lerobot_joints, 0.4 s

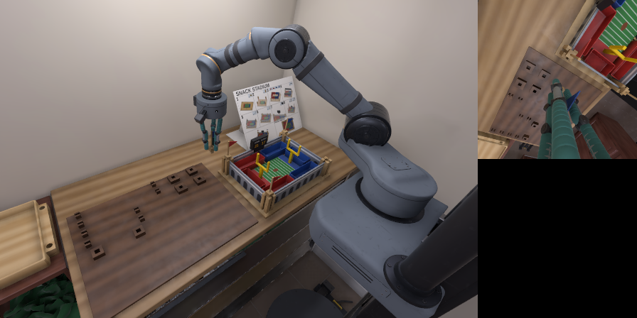R joints 26 -55 50 70 -19 71 24, 606 157 192, 0 1 -100, -26 -97 -1, 25. Torso joints 915. Base. Camera -5 547 719, 59 -51 -63, -61 -79 6
{"j1.pos": 26.0, "j2.pos": -54.9, "j3.pos": 49.7, "j4.pos": 69.8, "j5.pos": -19.3, "j6.pos": 70.7, "j7.pos": 24.4, "grip.pos": 20, "t1.pos": 914.8, "forward.pos": 0.0, "left.pos": 0.0, "turn_left.pos": 0.0}

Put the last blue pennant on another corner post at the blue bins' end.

{"j1.pos": 42.8, "j2.pos": -65.8, "j3.pos": 37.2, "j4.pos": 88.6, "j5.pos": -16.8, "j6.pos": 64.3, "j7.pos": 19.7, "grip.pos": 14, "t1.pos": 914.5, "forward.pos": 0.0, "left.pos": 0.0, "turn_left.pos": 0.0}
